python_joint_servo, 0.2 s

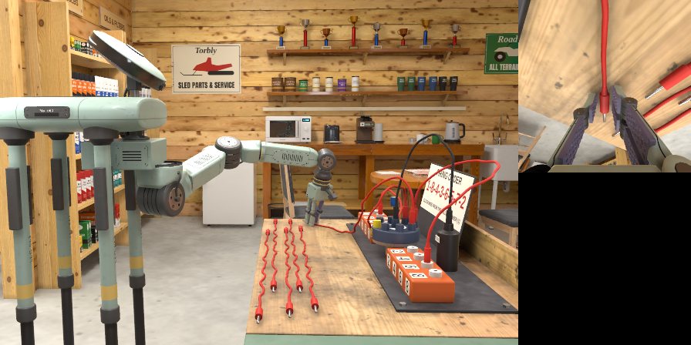R joints -65 110 108 66 77 92 54, 718 400 23, -16 21 -96, -78 -63 0, 24. Torso joints 560. Base. Camera 563 -1467 432, -3 99 -12, 100 3 0
arm.servo_j([-1.132, 1.918, 1.882, 1.153, 1.342, 1.599, 0.944])
arm.gripper.move(0.024)
torso.move(0.560)
base.move(0.000, 0.000, 0.000)

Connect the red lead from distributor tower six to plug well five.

arm.gripper.move(0.000)
